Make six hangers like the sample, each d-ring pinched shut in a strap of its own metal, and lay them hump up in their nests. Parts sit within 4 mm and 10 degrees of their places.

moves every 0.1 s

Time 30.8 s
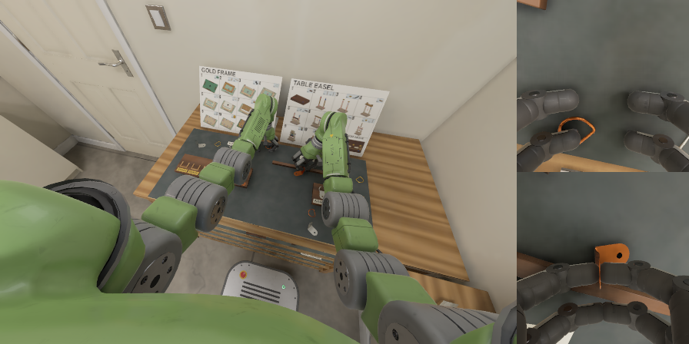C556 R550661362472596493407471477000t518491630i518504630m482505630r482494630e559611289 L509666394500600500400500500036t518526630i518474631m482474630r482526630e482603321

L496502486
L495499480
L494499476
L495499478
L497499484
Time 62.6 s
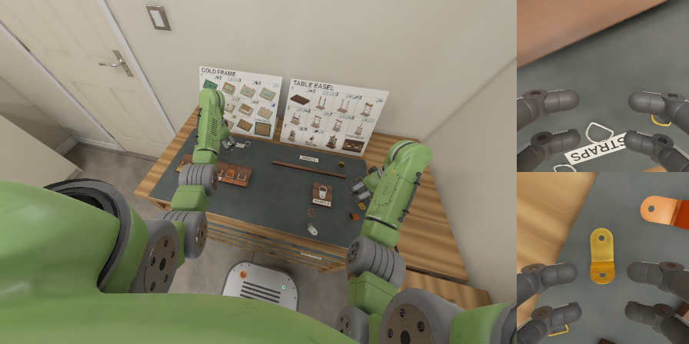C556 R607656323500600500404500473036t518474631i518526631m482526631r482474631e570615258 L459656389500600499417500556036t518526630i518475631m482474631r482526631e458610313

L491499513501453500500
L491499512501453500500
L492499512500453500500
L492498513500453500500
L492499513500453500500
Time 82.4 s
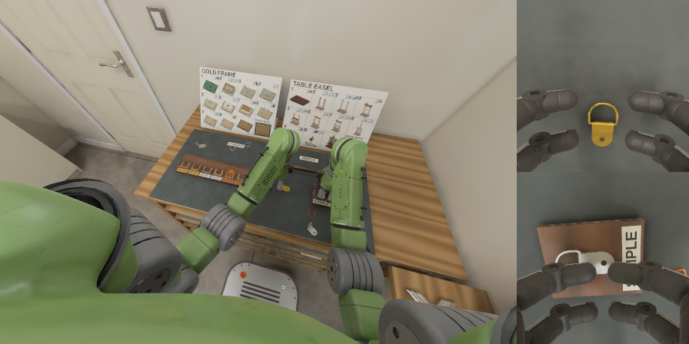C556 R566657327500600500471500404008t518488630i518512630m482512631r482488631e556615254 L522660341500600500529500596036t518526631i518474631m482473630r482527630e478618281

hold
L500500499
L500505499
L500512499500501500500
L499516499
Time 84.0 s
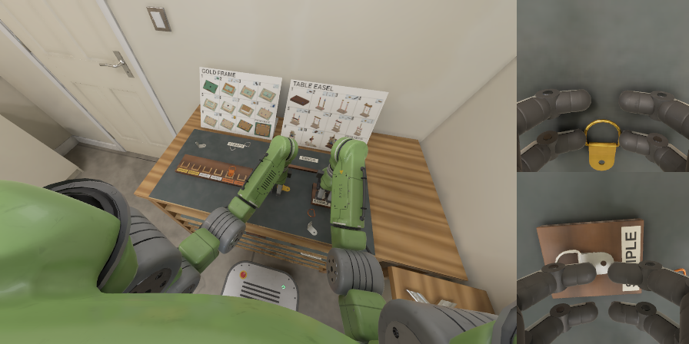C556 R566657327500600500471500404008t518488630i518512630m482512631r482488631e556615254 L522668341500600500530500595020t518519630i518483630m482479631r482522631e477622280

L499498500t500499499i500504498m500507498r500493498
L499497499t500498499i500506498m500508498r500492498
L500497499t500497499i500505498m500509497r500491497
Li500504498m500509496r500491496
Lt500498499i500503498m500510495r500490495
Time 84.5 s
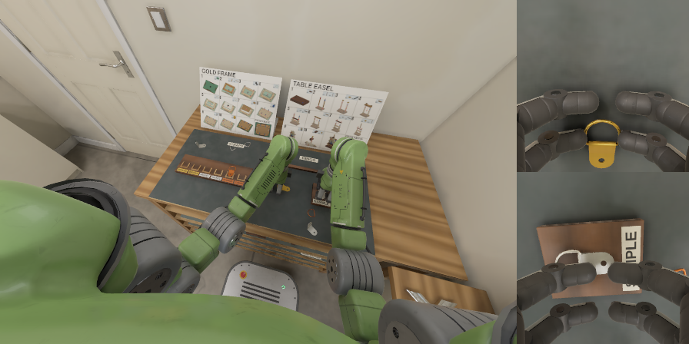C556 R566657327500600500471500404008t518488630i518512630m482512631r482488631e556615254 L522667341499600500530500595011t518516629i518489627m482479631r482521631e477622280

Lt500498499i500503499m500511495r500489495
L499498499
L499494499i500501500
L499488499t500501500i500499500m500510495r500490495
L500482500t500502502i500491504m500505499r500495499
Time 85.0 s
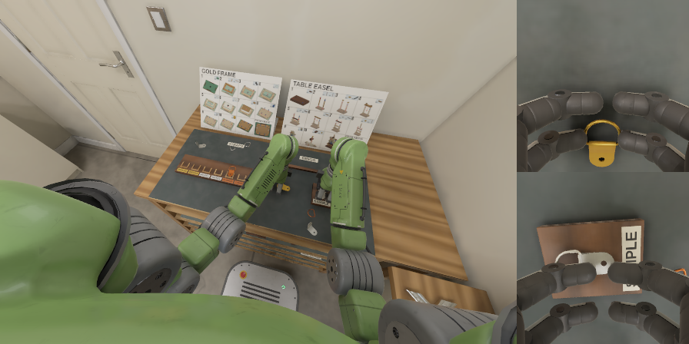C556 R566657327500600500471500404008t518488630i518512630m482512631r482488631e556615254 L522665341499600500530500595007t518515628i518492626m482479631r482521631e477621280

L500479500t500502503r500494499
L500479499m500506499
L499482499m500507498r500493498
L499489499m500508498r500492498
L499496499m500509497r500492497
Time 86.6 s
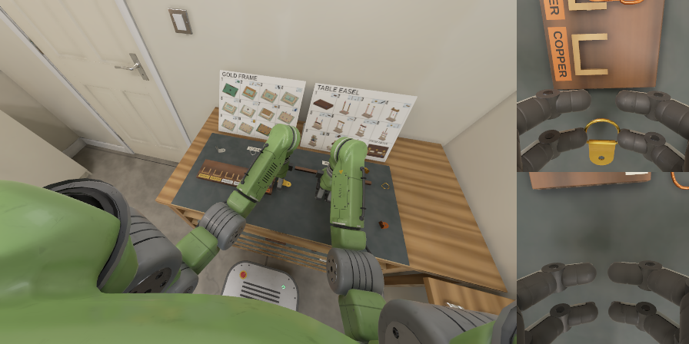C556 R566657327500600500471500404008t518488630i518512630m482512631r482488631e559615253 L521656341500600500530500595017t518517631i518483630m482480633r482520632e481616280

Lm500516490r500484491 B502566500
Lm500517490 B502565501
Lm500517489r500483490 B502561501
Lm500518489 B502556500
Lr500482489 B502548500
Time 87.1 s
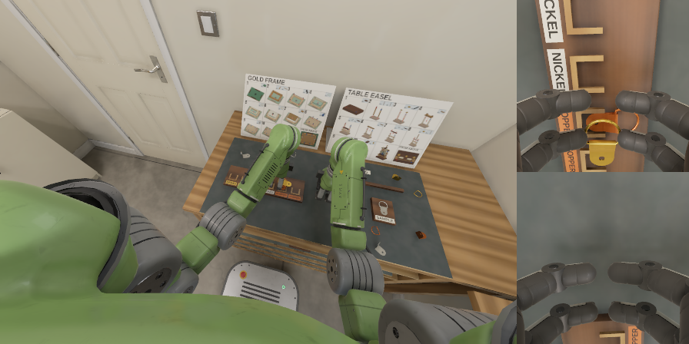C556 R567657327500600500471500404008t518488630i518512630m482512631r482488631e560615253 L522656341500600500530500595017t518517631i518483630m482480632r482521632e482616280

Lm500519489r500481489 B502538500
Lm500519488r500481488 B501527500
Lm500520488r500480488 B500515500
Lr500479487
Lm500521487
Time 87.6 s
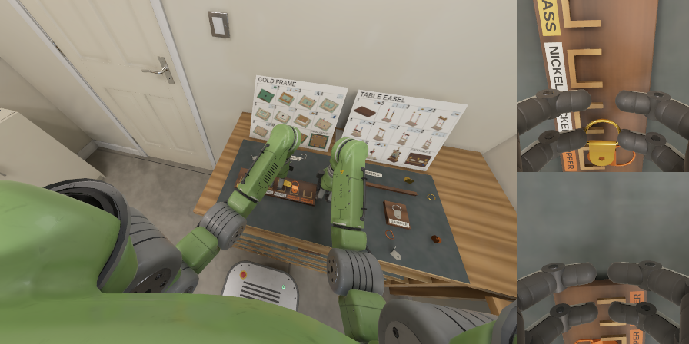C556 R567657327500600500471500404008t518488630i518512630m482512631r482488631e557615253 L522656341500600500530500595017t518517631i518483630m482480632r482521632e479616281

Lr500478486
Lm500522487
L498500500m500523486r500477485
hold
Lm500524485r500476484
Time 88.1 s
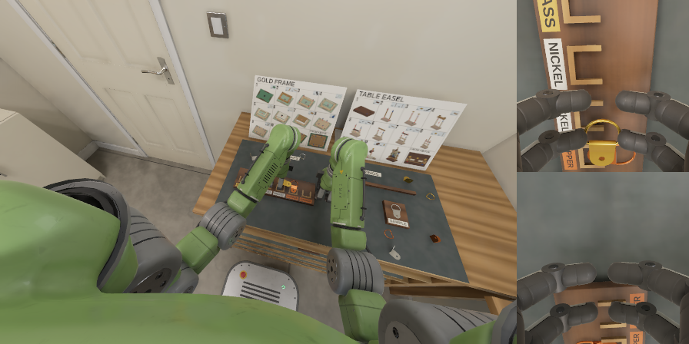C556 R566657327500600500471500404008t518488630i518512630m482512631r482488631e556615254 L522656341500600500530500595017t518517631i518483630m482480632r482521632e478616281

hold
Lm500525484r500475483
hold
Lm500525483r500474482
L498499500500501500500m500526483
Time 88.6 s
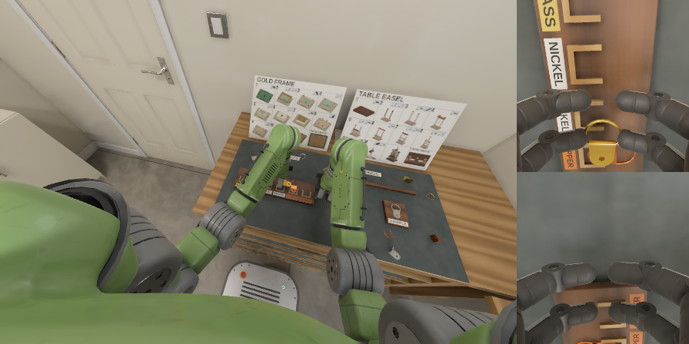C556 R566657327500600500471500404008t518488630i518512630m482512631r482488631e556615254 L522656341500600500530500595017t518517631i518483630m482480632r482520632e478616281

L493499504500509500500r500473481
L486500510500518500500m500527482
L478500517500529500500r500472480
L472500522500538500500m500528481
L468500526500543500500
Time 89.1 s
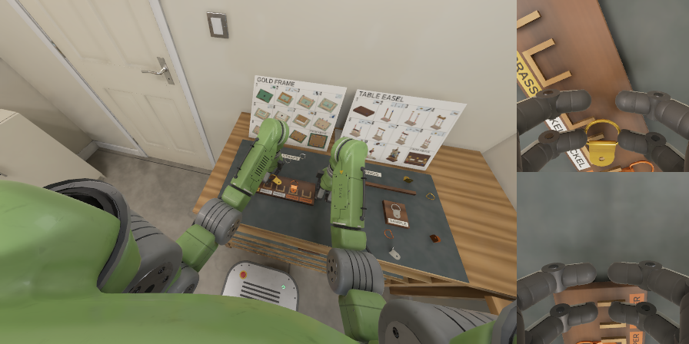C556 R566657327500600500471500404008t518488630i518512630m482512631r482488631e556615254 L512656349500600500569500572017t518517631i518483630m482480632r482521632e475613284

L467499527501545500500m500529480r500471479
L467499527501545500500
L467500525500545500500m500529479
L469499524500542500500r500470479
L472499522501538500500
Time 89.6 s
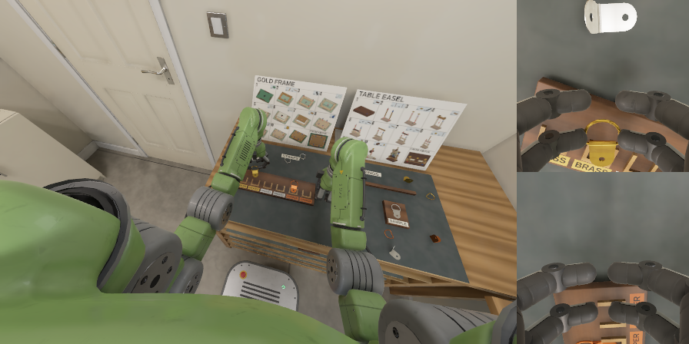C556 R566657327500600500471500404008t518488630i518512630m482512631r482488631e556615254 L496657362500600499600500504017t518517631i518483630m482480632r482520632e471607290

L478499517501530500500
L484500512501522500500
L491499506501513500500
hold
hold
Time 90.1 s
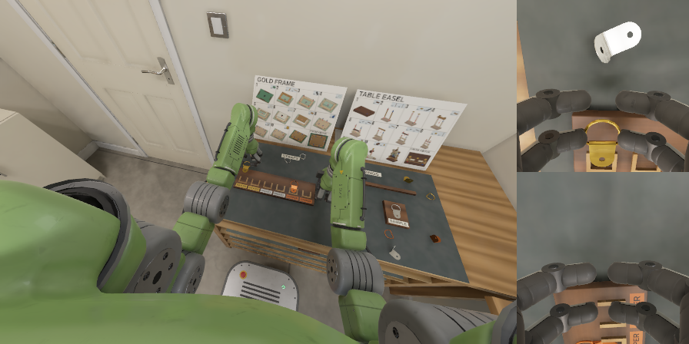C556 R566657327500600500471500404008t518488630i518512630m482512631r482488631e556615253 L490657367500600500597500476017t518517631i518483630m482480632r482520632e469605293

hold
hold
hold
hold
hold
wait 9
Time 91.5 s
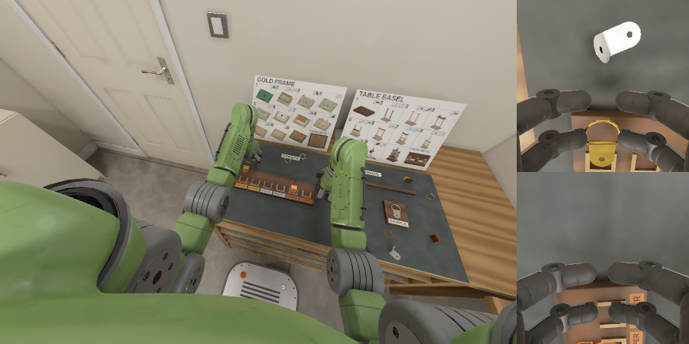C556 R566657327500600500471500404008t518488630i518512630m482512631r482488631e556615254 L490657367500600501597500476017t518517631i518483630m482480632r482520632e469605293

hold
hold
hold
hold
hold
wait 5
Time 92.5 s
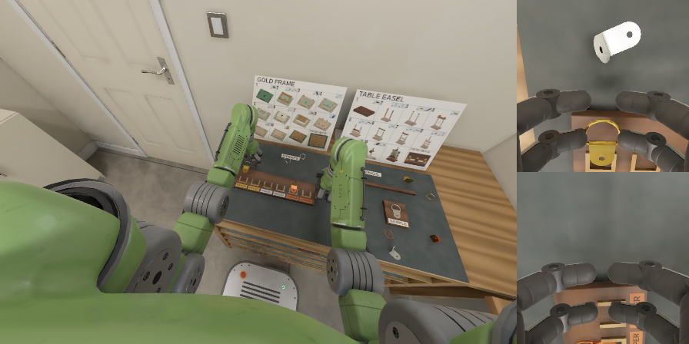C556 R566657327500600500471500404008t518488630i518512630m482512631r482488631e556615254 L490657367500600501597500476017t518517631i518483630m482480632r482520632e469605293

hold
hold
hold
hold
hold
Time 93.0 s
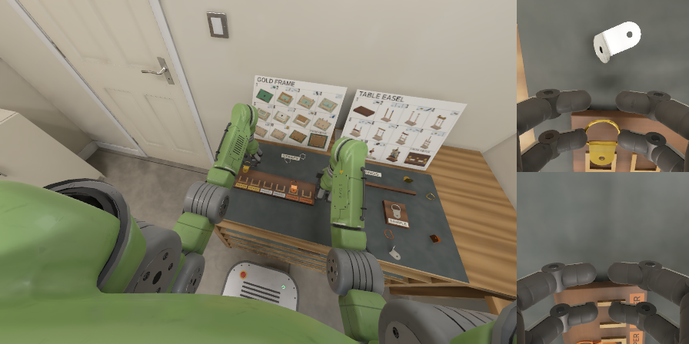C556 R566657327500600500471500404008t518488630i518512630m482512631r482488631e556615254 L490657367500600501597500476017t518517631i518483630m482480632r482520632e469605293

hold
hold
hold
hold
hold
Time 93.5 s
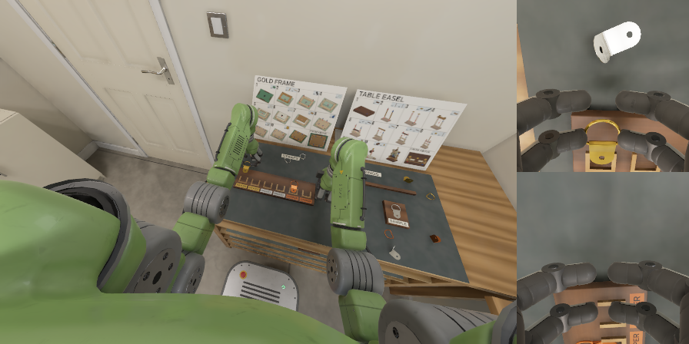C556 R566657327500600500471500404008t518488630i518512630m482512631r482488631e556615254 L490657367500600501597500476017t518517631i518483630m482480632r482520632e469605293

L500506499
L500512498500500501500
L499515497
L499512497
L498509496
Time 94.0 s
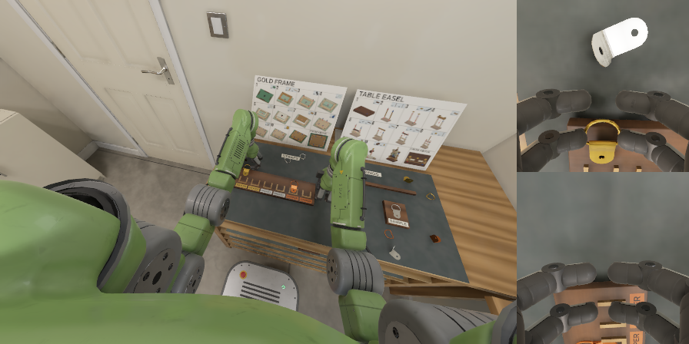C556 R566657327500600500471500404008t518488630i518512630m482512631r482488631e556615254 L490662366499600500597501476017t518517631i518483630m482480632r482520632e469607292

L499506494
L498504492
L498501491
L497500489
L497499489t500504500i500496500m500526480r500474480
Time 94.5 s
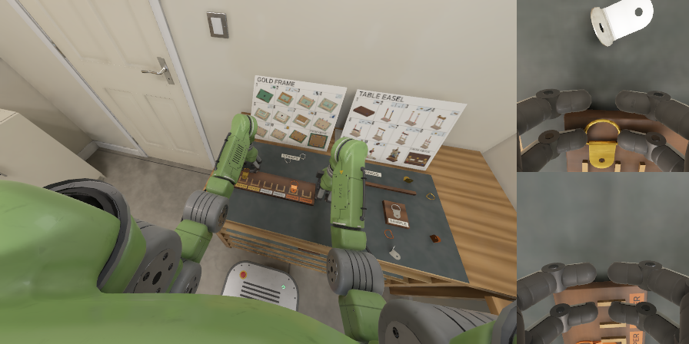C556 R566657327500600500471500404008t518488630i518512630m482512631r482488631e556615254 L489664362500600501597501476018t518517631i518483630m482480632r482520632e468609289

L497500490t500510500i500491500m500521482r500479482
L498500492t500513501i500487501m500516485r500484485
Li500490500m500514486r500486486
L500499498m500513489r500487489
Lm500511492r500488491
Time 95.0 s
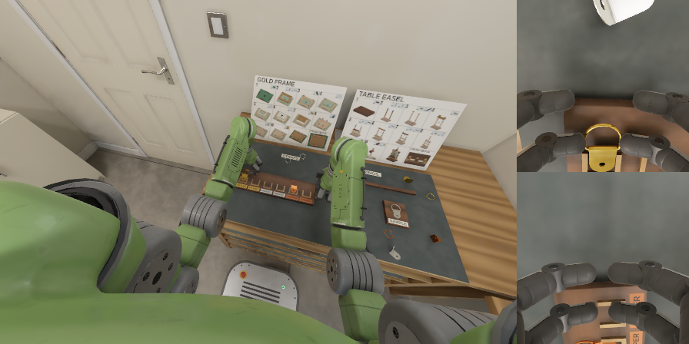C556 R566657327500600500471500404008t518488630i518512630m482512631r482488631e556615254 L488664360499600501597501476044t518530632i518470631m482479626r482522626e467610286

Lt500500499m500510494r500489493
Lm500508495r500490494
Lm500507497r500492496
Lm500506498r500494497
Lm500504499r500495498
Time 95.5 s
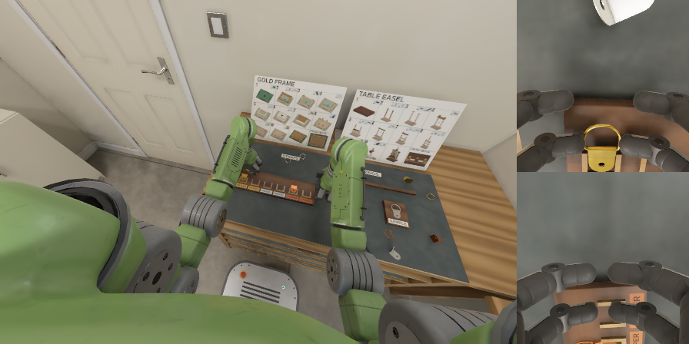C556 R566657327500600500471500404008t518488630i518512630m482512631r482488631e556615254 L488664360499600500597501476044t518530631i518470630m482478626r482521626e467610286

Lm500503500r500497500
Lm500501501r500499501
Lm500500502r500500502
Lm500498502r500502502
Lm500496502r500504502
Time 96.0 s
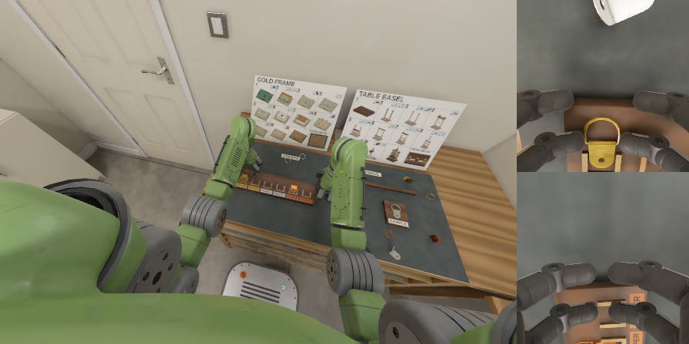C556 R566657327500600500471500404008t518488630i518512630m482512631r482488631e556615254 L488664360499600500597501476044t518530631i518470630m482477628r482522628e467610286

Lm500493502r500507502
Lm500494502r500507502
Lm500495501
L500498499500499500500i500503500m500501501r500499501
L500493499500494500500t500496500i500504500
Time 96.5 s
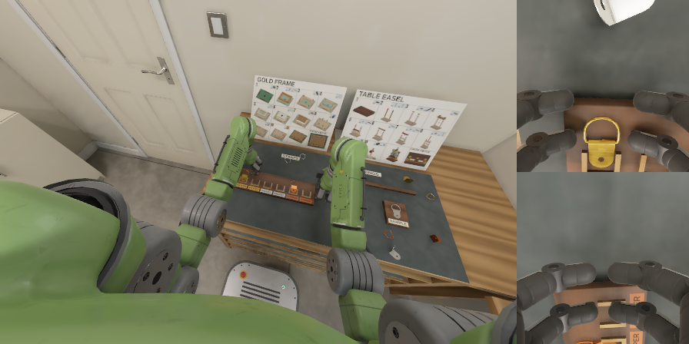C556 R566657327500600500471500404008t518488630i518512630m482512631r482488631e556615254 L488664360499600500597501477043t518530631i518471630m482472631r482528630e467610286

L500488499500486500500t500496499i500502499m500503499r500498499
L500488501500472500500t500494498i500505498m500505498r500495498
L500491502500460499500t500500499i500501500m500501500r500499500
L500494503500454500500t500499499i500504499m500504499r500496499
L501494503500453500500t500501501i500499501m500499501r500502501
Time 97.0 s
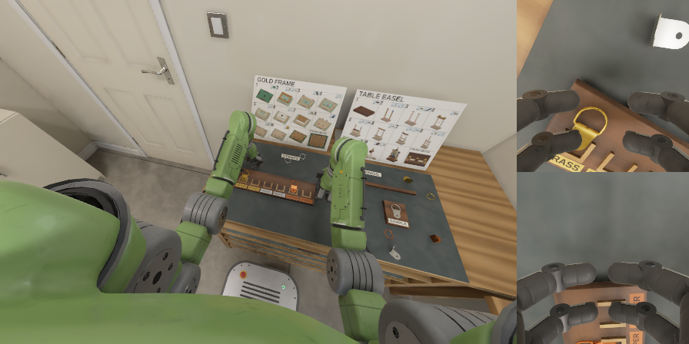C556 R566657327500600500471500404008t518488630i518512630m482512631r482488631e556615254 L489659361500600500593500537034t518525629i518475629m482476630r482524629e467610288

L501495504501454500500i500499501
L501496505501453500500m500498501r500502501
L501497505500453500500
L501497506500453500500
L501498506500453500500
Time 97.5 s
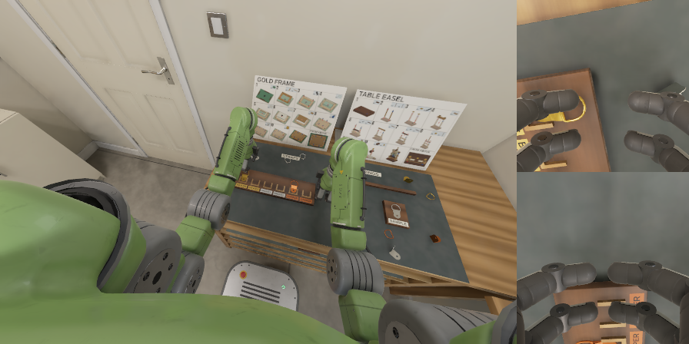C556 R566657327500600500471500404008t518488630i518512630m482512631r482488631e556615254 L489657364499600500535500594036t518526630i518474630m482475630r482526630e468613292

L501498506500453500500
L502498505501454499500
L501498506501453500500
L501499505500453500500
L501498506500453500500
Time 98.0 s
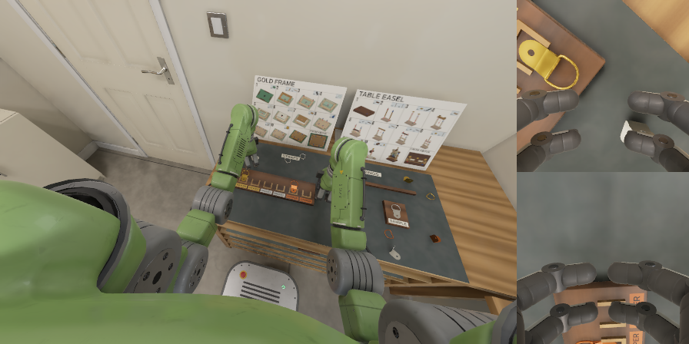C556 R566657327500600500471500404008t518488630i518512630m482512631r482488631e556615254 L490657368500600500454500589036t518526630i518474630m482474630r482526630e470616296

L502499506500453500500
L502499506501453500500
L501499506501454500500
L501499506500454499500
L501499506500453499500e502500509
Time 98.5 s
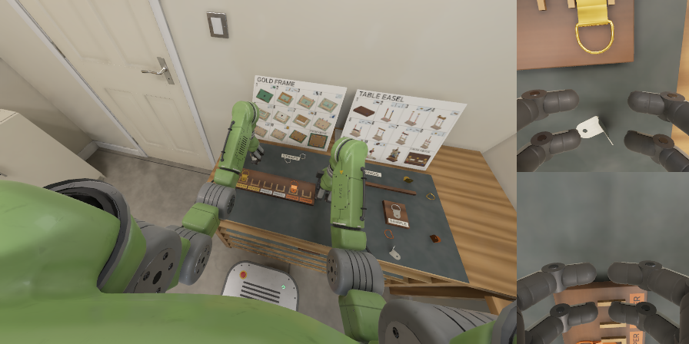C556 R566657327500600500471500404008t518488630i518512630m482512631r482488631e556615253 L491657371500600500404500526036t518526630i518474630m482474630r482526630e471618300

L501499506500453500500e502497507
L501499505500453500500e502497506
L502499505501453500500
L501499505501453500500
L502498506500453500500
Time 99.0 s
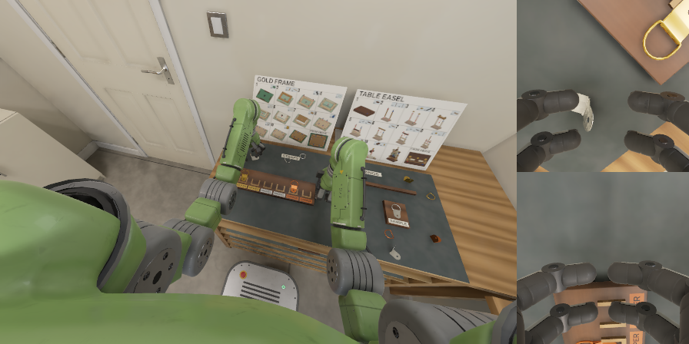C556 R566656327500600500471500404008t518488630i518512630m482512631r482488631e556615253 L491657375500600500416500446036t518526630i518474630m482474630r482526630e472618304

L501499506500453500500
L501499506500453500500
L501499506501453500500
L501498506501453500500
L501498505500453499500
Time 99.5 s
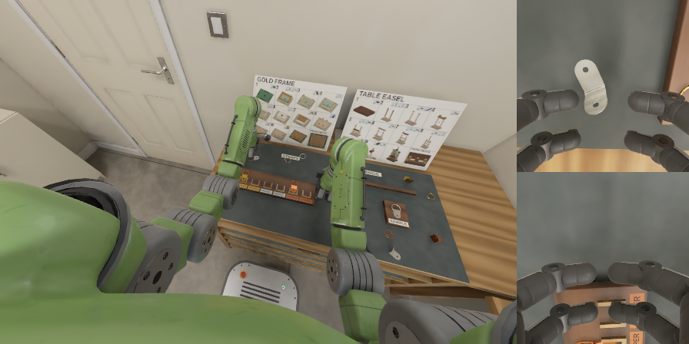C556 R566656327500600500471500404008t518488630i518512630m482512631r482488631e556615253 L492656378499600500484500401036t518526630i518474630m482474630r482526630e473619308

L501498505500456499500
L501499503500472500500
L500499500501489500500
hold
hold
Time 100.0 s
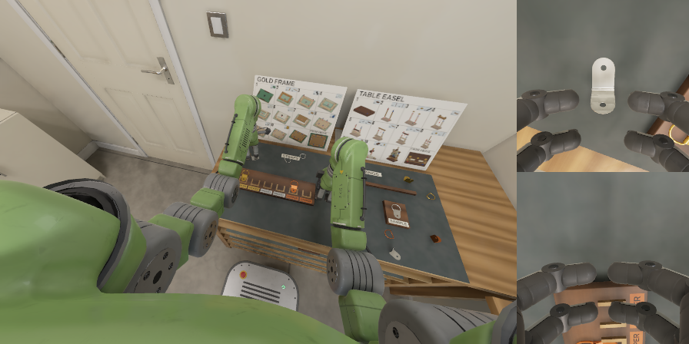C556 R566656327500600500471500404008t518488630i518512630m482512631r482488631e556615253 L493656380500600500517500401036t518526630i518474630m482474630r482526630e473619309

hold
hold
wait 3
L500507498t500499500i500501500m500501500r500499500
L500515498t500496499i500504499m500504499r500496499
L500522498500499500500t500497500i500502500m500502500r500498500
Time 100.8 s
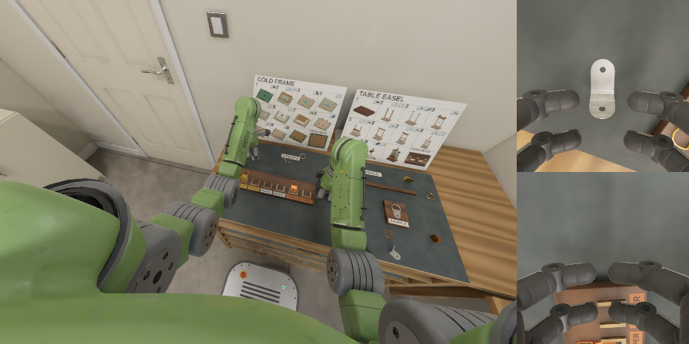C556 R566656327500600500471500404008t518488630i518512630m482512631r482488631e556615253 L493659380500600500517500401033t518524630i518475630m482475630r482525630e473620309

L499523499t500499500i500502500m500502500r500498500
L499519499t500497499i500505498m500505498r500495498
L499512499500500500500t500497500i500503500m500503500r500497500
L500506499t500492501i500508501m500504501r500492501
Lt500492501i500503501m500503501r500497501
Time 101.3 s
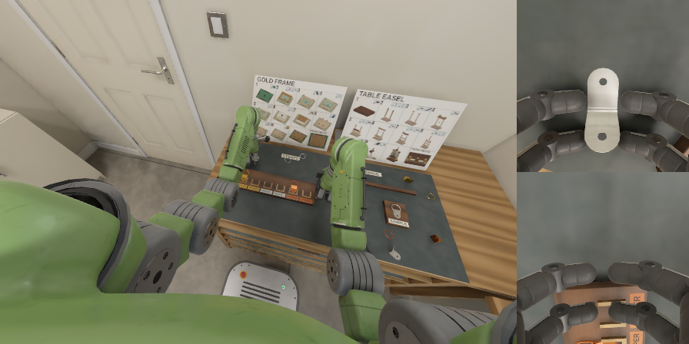C556 R566656327500600500471500404008t518488630i518512630m482512631r482488631e556615253 L492668380500600499517499402023t518519630i518480630m482480630r482520630e472623307

L500500499t500498501i500504501m500504501r500496501
Lt500504500i500501500m500505500r500496500
L499500499t500502499m500502500r500498500
Lt500498498i500505498m500503498r500497498
L500499498t500494498i500508497m500506497r500494497
